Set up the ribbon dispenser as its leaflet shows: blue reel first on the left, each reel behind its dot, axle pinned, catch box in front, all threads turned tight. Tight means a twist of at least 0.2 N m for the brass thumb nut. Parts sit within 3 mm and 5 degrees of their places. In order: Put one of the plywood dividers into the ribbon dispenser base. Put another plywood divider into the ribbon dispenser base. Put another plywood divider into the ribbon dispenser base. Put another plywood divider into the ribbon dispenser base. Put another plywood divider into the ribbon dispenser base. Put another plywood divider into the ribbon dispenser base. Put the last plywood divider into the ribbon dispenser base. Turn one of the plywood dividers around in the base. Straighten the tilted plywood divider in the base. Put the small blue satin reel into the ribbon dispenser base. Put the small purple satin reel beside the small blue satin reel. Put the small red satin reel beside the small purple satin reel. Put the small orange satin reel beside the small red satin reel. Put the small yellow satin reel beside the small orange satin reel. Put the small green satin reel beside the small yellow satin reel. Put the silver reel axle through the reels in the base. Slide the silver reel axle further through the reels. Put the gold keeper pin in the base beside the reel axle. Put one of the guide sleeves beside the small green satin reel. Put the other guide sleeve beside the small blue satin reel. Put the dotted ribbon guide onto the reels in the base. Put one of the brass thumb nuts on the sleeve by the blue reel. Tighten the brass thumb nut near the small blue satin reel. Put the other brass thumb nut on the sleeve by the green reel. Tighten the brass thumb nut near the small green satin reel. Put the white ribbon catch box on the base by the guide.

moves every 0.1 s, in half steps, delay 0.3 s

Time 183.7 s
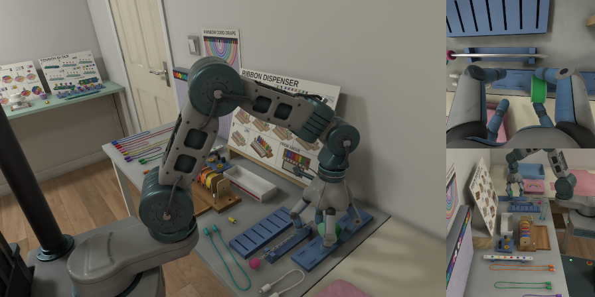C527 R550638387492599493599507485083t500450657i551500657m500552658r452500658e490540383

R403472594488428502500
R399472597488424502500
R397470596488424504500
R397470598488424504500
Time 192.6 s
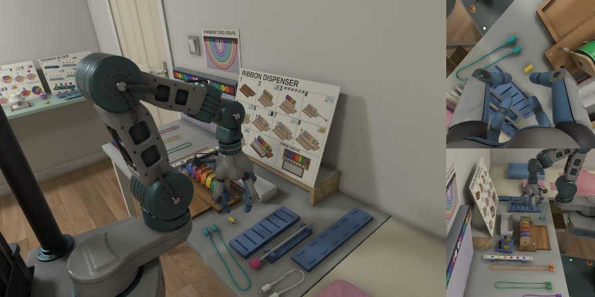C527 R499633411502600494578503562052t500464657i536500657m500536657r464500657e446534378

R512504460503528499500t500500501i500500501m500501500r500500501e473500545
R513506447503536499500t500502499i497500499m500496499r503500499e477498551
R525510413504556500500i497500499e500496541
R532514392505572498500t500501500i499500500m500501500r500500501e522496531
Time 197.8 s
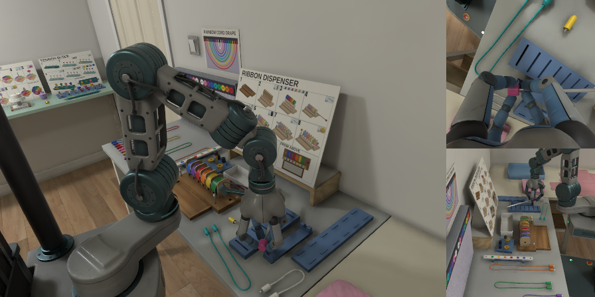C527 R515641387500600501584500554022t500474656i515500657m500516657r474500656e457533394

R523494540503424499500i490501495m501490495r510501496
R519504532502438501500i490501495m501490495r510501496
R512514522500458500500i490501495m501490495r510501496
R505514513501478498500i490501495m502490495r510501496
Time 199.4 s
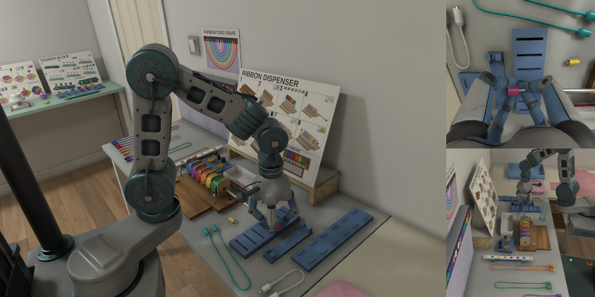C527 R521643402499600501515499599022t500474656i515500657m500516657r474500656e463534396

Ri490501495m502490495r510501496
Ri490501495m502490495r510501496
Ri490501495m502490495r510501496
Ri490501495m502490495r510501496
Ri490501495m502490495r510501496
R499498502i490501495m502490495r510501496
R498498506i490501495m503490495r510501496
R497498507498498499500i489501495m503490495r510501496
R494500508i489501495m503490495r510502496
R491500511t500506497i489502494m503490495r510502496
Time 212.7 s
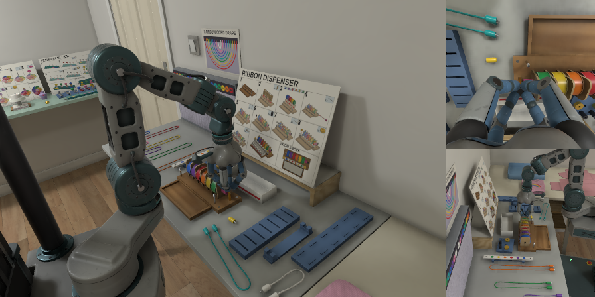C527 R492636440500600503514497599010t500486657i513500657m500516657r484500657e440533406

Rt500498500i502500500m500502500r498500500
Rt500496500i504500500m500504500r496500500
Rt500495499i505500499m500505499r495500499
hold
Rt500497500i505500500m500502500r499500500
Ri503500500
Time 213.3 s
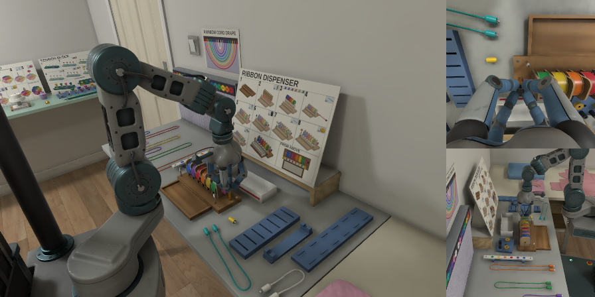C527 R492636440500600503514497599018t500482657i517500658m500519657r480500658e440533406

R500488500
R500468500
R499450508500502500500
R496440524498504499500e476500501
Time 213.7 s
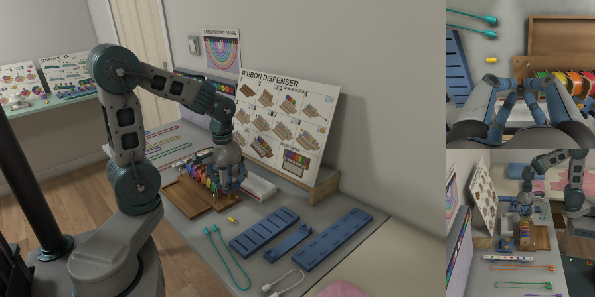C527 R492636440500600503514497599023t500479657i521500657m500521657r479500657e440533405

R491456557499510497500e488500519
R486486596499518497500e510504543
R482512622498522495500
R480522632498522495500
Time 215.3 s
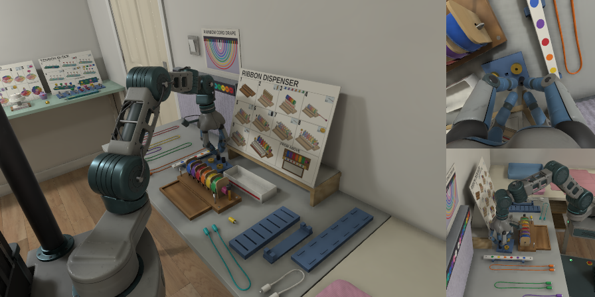C527 R481641509510599496554498584023t500479657i521500657m500521657r479500657e445554450

hold
hold
R500512500
R500522500
R500526500
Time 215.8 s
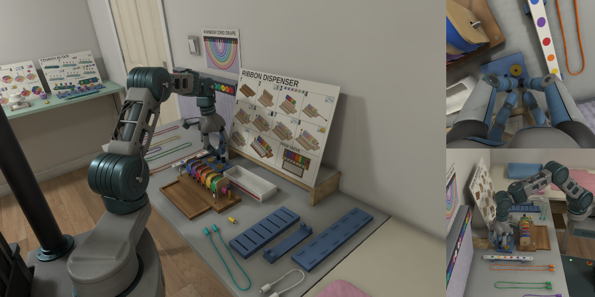C527 R482641509510599497555498584023t500479657i521500657m500521657r479500657e445554450

R502522501
R502514501
R500506500t500499501
hold
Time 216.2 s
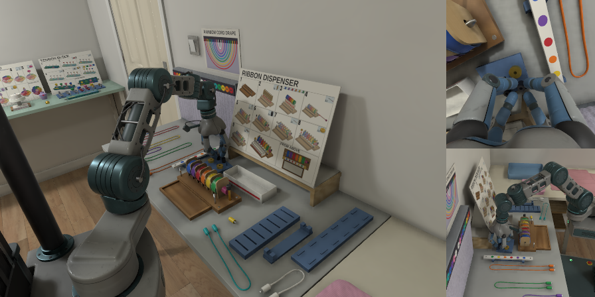C527 R482646509510599496554498584023t500479657i521500657m500521657r479500657e446555451

Rt500504500i495500500m500495500r505500500
Rt500505500
Rt500506500i495500500m500495500r505500500
Rt500502499i498500499m500498499r503500499
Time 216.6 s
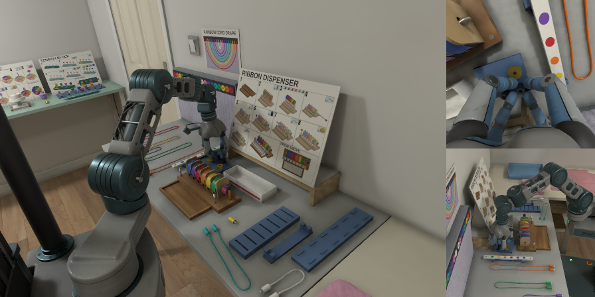C527 R482647509510599497554498584023t500479658i521500657m500521657r479500657e446556451

Rt500504498i494500497m500494497r507500497
Ri494500497m500494497
hold
hold
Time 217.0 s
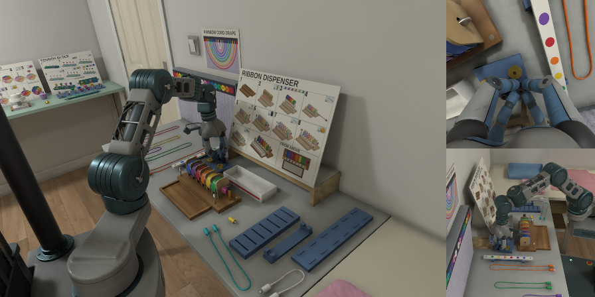C527 R482647509510599497554498584014t500484657i517500657m500517657r484500657e446556451

R500476500
R501450498
R500424485
R500416463500504500500e479462463
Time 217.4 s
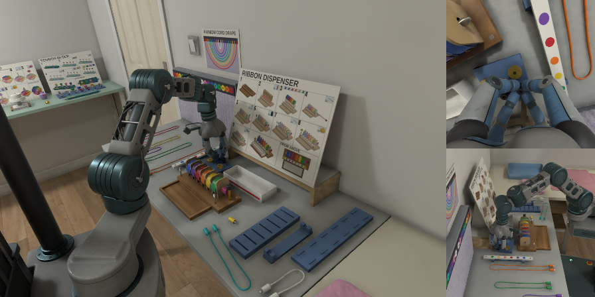C527 R482646509510599496554498584012t500484657i516500657m500516657r485500657e446555451

R497434423500512500500
R496464386500516500500
R497482362497520501500
R497488360497520501500
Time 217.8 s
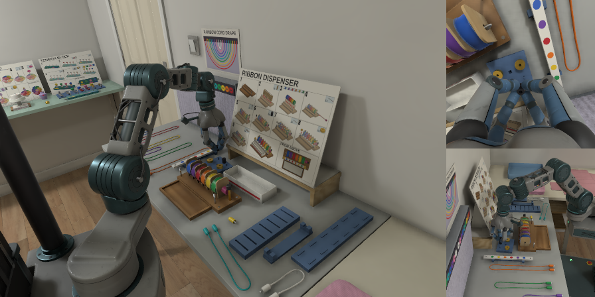C527 R482631504510599497556497583012t500484657i516500657m500516657r485500657e442547442

R495488361497520501500
R495488360497520501500
R497488360497520501500
R497490362497520501500
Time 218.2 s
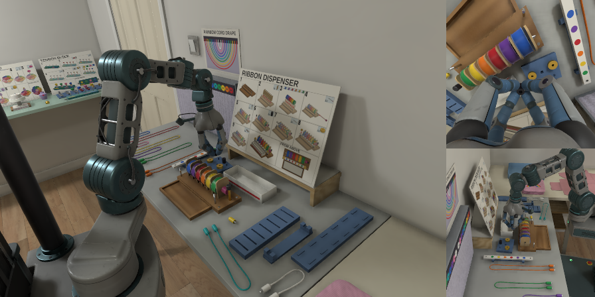C527 R481627476509599496567496574012t500484657i516500657m500516657r485500657e434536422

R497498376497518501500
R498510395497516501500
R498528436
R500538474e502500510
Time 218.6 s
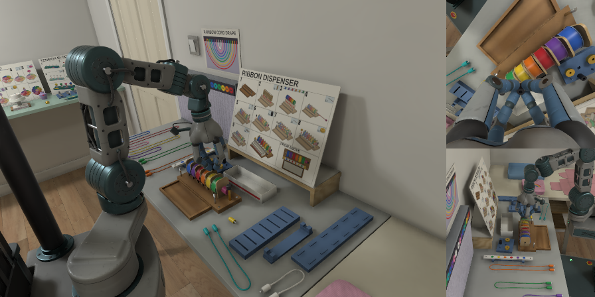C527 R480625448509600495577496564012t500484657i516500657m500516657r485500657e424532405

R500528496
hold
R500500500
hold
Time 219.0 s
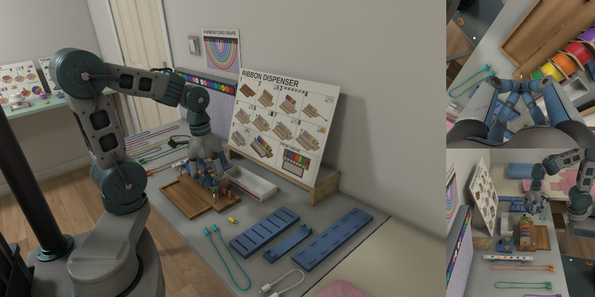C527 R480630437508600494580497560012t500484657i516500657m500516657r485500657e423533404

hold
hold
R500516500501500503500
R502532501502500505500
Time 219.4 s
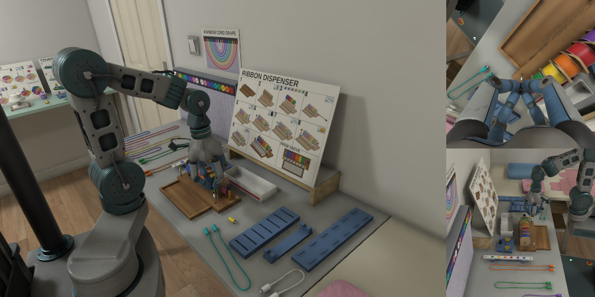C527 R480631437508599494580498560012t500484657i516500657m500516657r485500657e423533404

R503530499
R501520498
R499514497
R502512501
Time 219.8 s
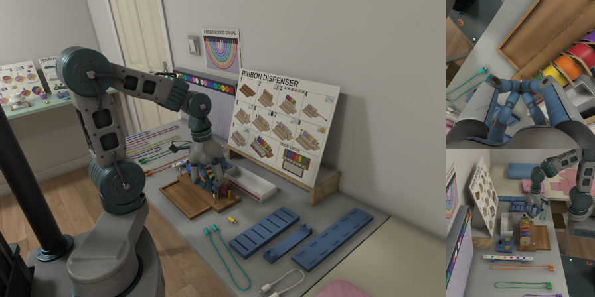C527 R480635437506600494580499560012t500484657i516500657m500516657r485500657e426533406

R502508501
hold
hold
hold
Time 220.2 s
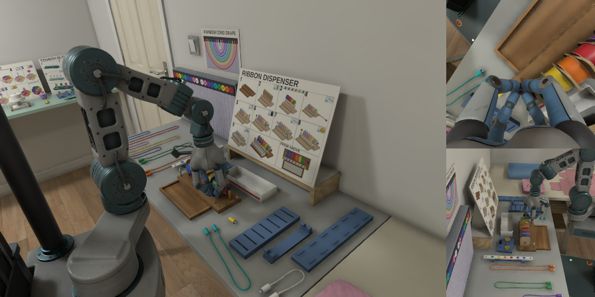C527 R480638437505600494580499560012t500484657i516500657m500516657r485500657e428533407

R498512499503500497500
R498524499504500495500
R498528499509500489500e485500505
R498526499513500484500e470500500
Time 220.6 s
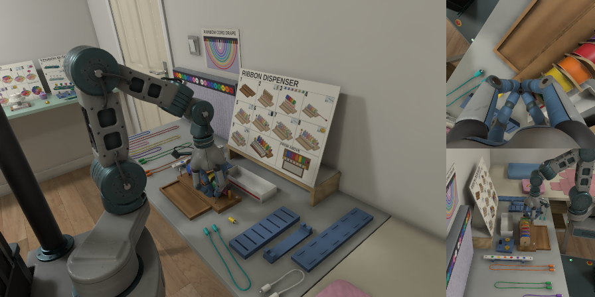C527 R480638437506600495580499560012t500484657i516500657m500516657r485500657e427533407

R494520498515500480500e463500495
R497518497514500482500e469500496
R498512499509500489500
hold
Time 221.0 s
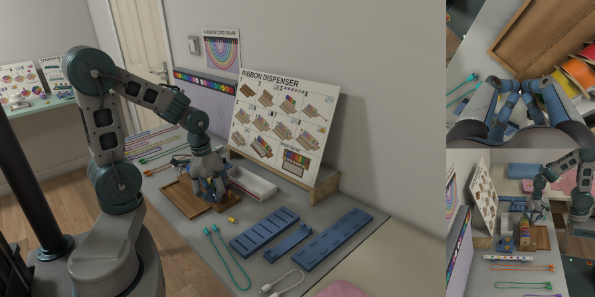C527 R480644437514599502579487559012t500484657i516500657m500516657r485500657e423533407

R502502501501500498500
hold
hold
Rt500501500i497500499m500497499r503500499
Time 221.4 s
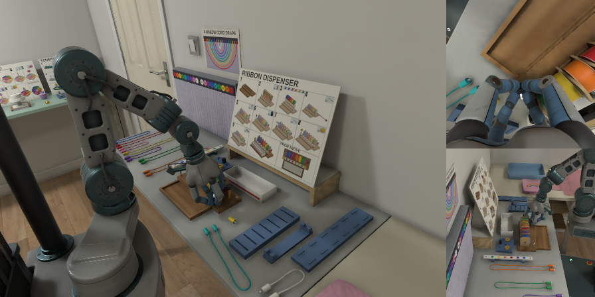C527 R480646436521598507578479558012t500485657i516500657m500516657r485500657e421532406

Rt500500501i499500500m500501500r499500500
Rt500498500i502500500m500502500r498500500
Rt500497500i503500500m500503500r497500500
R500500500t500498499
hold
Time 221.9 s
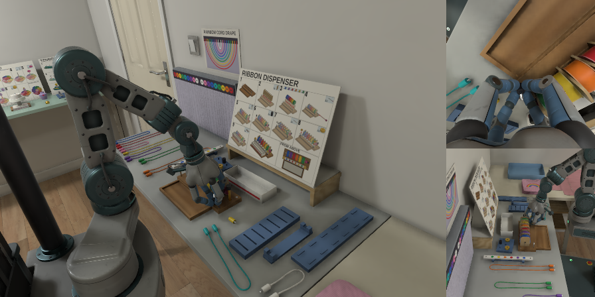C527 R480646437522597507578478559014t500484658i516500657m500517657r484500657e421532407

Rt500499500r498500500
hold
R498488499r499500500
R496468498
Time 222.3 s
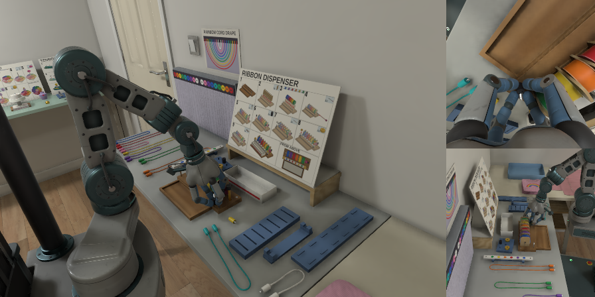C527 R480646437522597507578478558018t500481657i519500657m500519657r481500657e421532407

R497446497t500498500i502500500m500502500r499500500e454500485
R499432497e447500487
R499414502r498500500
R501394509r499500500
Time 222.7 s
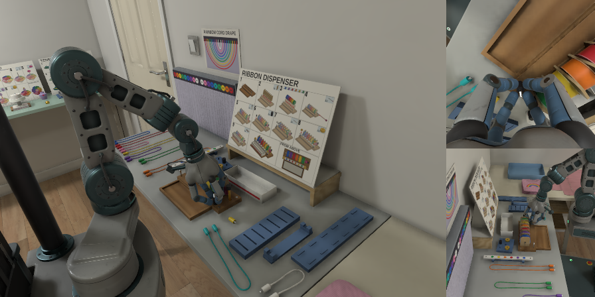C527 R480642436522597507578478558019t500481657i519500657m500519657r480500657e415532404

R506408537496492498500
R510454580493474497500
R514504612489462495500m500501500
R514534623487460495500
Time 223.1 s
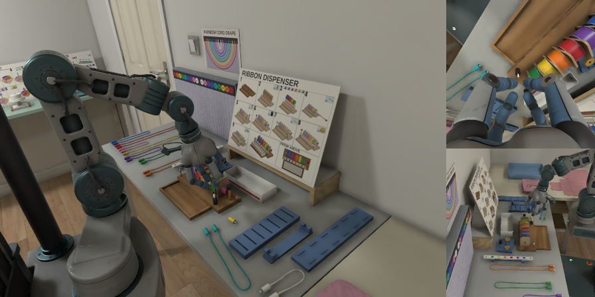C527 R480623438522597508578478559023t500479657i521500657m500521657r479500657e407533400

R512546622490462494500
R514552623492462494500
R516552624492460494500e552534593
R516552624492460494500
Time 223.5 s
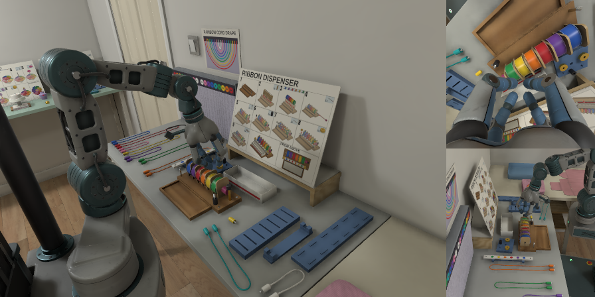C527 R482624460523597505560481578024t500479657i521500657m500522657r479500657e420534413

R512550618492462494500
R514544603494466493500
R510536584496474494500
R507526561497480497500
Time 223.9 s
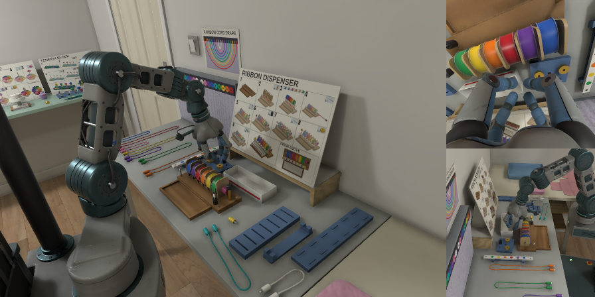C527 R485634485525597505535487593024t500479657i521500657m500522657r479500657e431542433

R506516537499488497500
R502506516501494498500
hold
R500500500
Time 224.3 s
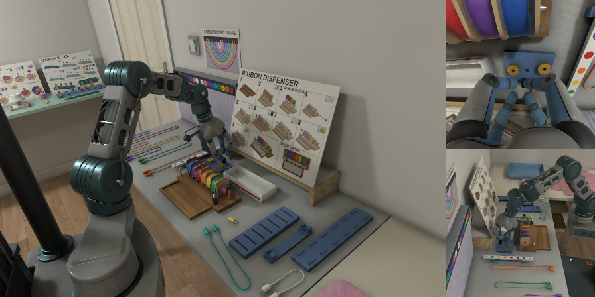C527 R487641501527596505518490598024t500479657i521500657m500522657r479500657e435549443

hold
hold
hold
R502510494500496500500
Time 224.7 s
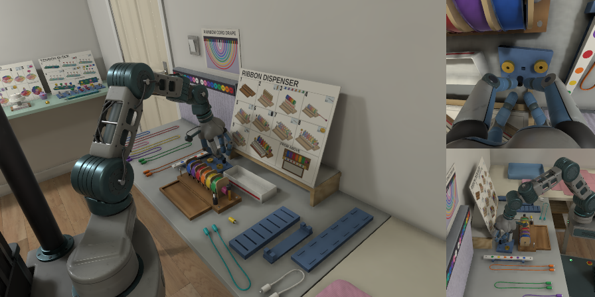C527 R487642502527596506517490598024t500479657i521500657m500522657r479500657e435549443

R504520491500492500500
R503526493
R499524497
R498516499
hold
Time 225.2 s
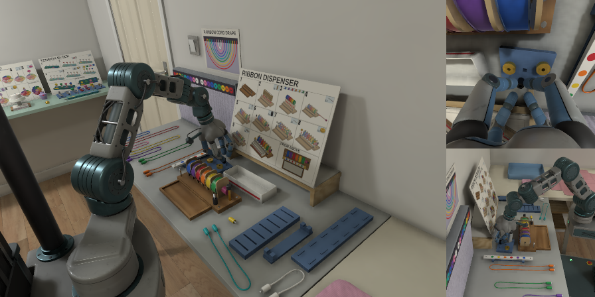C527 R487644501527596506514490599024t500479657i521500657m500522657r479500657e436549443

Rt500499501i502500501
Rt500503501i497500501m500496500r505500500
hold
Rt500504500i497500501m500496500
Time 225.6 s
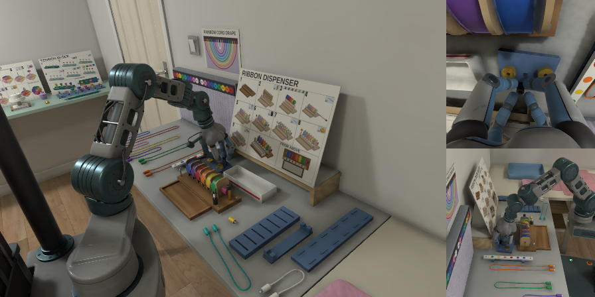C527 R487647501527596507513489599023t500480657i520500657m500522657r479500657e436550444

R503502499500500500500t500504500i497500501m500496500r504500500
Rt500502499i499500499m500498499r503500499
Rt500503498i496500498m500495498r506500497
Ri496500497m500496497
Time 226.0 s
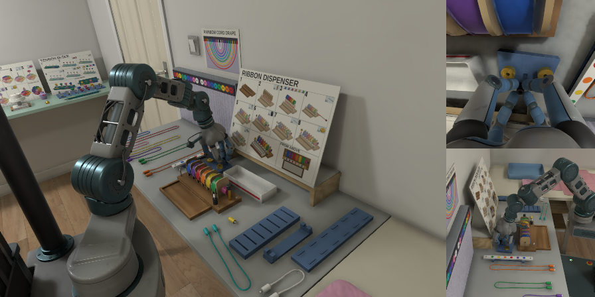C527 R487647501527596507513489599016t500483658i516500657m500518657r482500658e436550444

Ri497500498m500497498r504500497
Rt500501499m500498499r503500498
hold
hold
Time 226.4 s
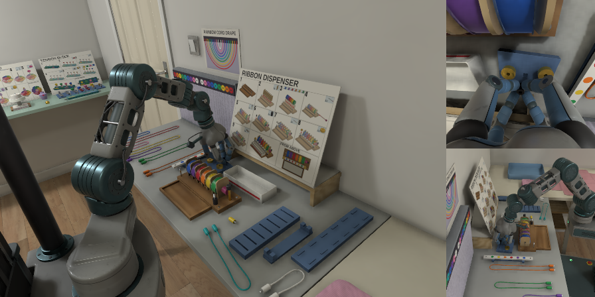C527 R487647501527596507513489599013t500484657i516500656m500516656r484500657e436550444

R498476499m500498499
R491454501500496500500
R458446502500482500500
R419454501500464500500
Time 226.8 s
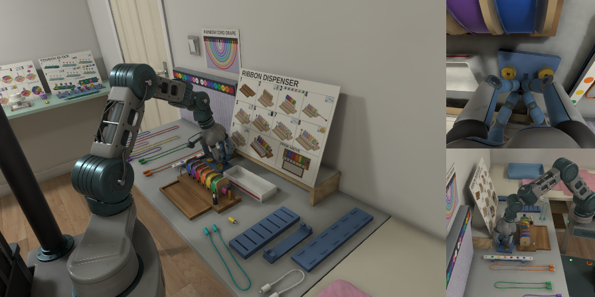C527 R487647501527596507513490599014t500484656i516500656m500517656r484500657e436549443

R389456495500448500500e429462447
R378456480500440500500i497500499
R384454450498438499500t500502500m500497499r504500499
R402456423497440501500i496500498r505500498
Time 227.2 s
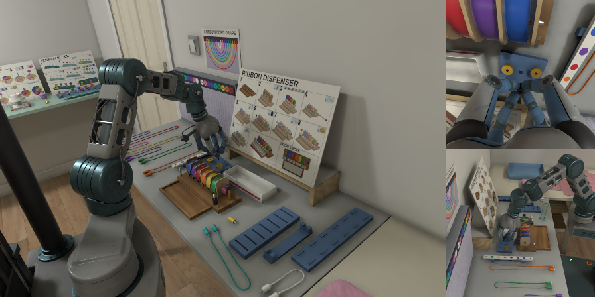C527 R476637501525596512495489599014t500484656i516500656m500517656r484500657e426542435

R424468412499446502500
R440486421499454502500t500502499
R466514451497472501500
R489534480
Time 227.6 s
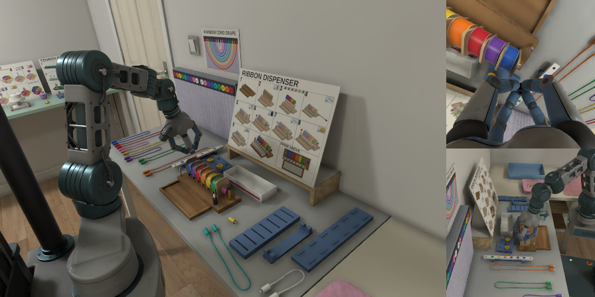C527 R453627490518596522453489588013t500484657i516500656m500516656r484500657e413534414

R500532496i497500499m501498499r503500498
Rr503500499
Rm501498499
Rm501498499
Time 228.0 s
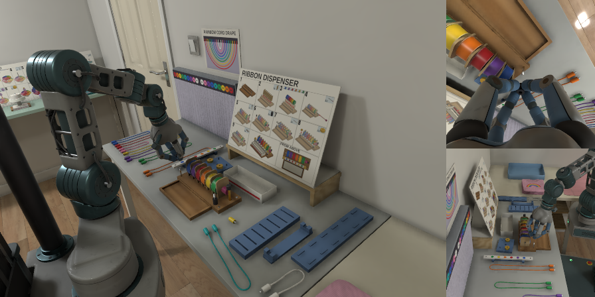C527 R447631482514596524439490579013t500484657i516500656m500516656r484500657e411533409

R502500501m501498499
hold
hold
R502498501493500506500
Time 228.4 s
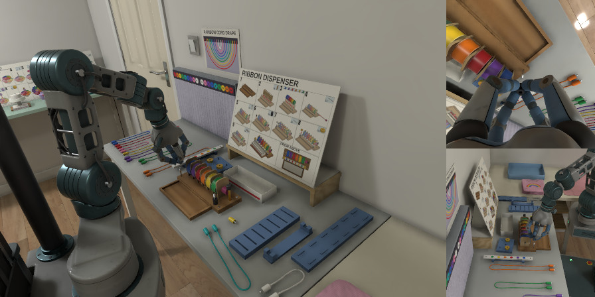C527 R447631481514596524439490579013t500484657i516500656m500517657r484500657e411533409

R502496501487500510500
hold
hold
hold
hold
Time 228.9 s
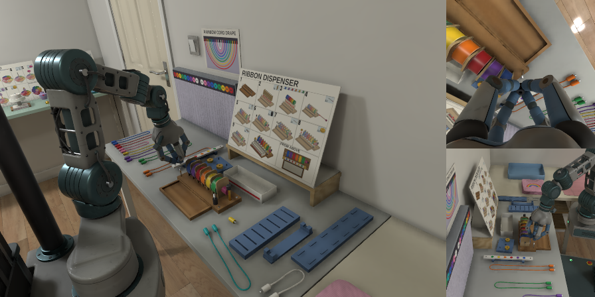C527 R447631481510598518440491579013t500484657i516500656m500517656r484500657e413533412

hold
R499516497
R499532497
R499532497
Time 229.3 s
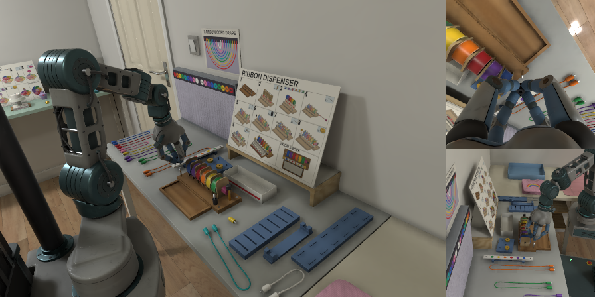C527 R447631481510598518440492579013t500484657i516500656m500517656r484500657e413533412

R500520500
R501514498
R500512500
R500508500
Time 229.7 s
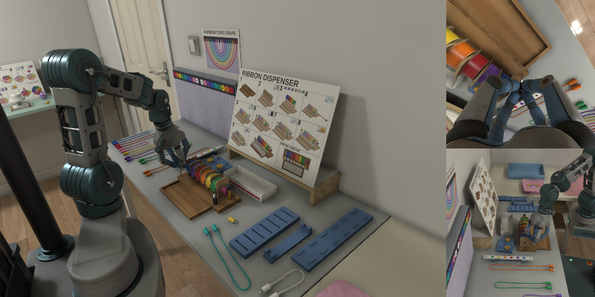C527 R447636481510598518440492579013t500484657i516500656m500517656r484500657e414534414

hold
hold
hold
R500510500
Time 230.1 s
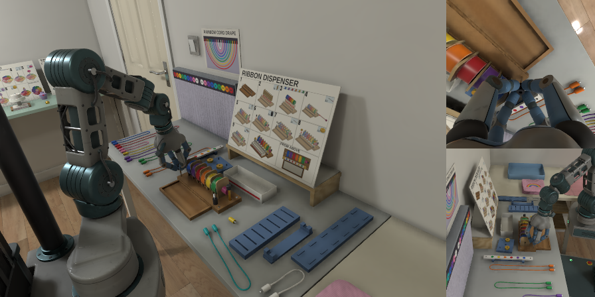C527 R447638481510598518440492579013t500484657i516500656m500517656r484500657e415534415

R500522500
R501528498m501498499
R501526498m501498499
R500524500i496500498m501498499
R500520500m501498499
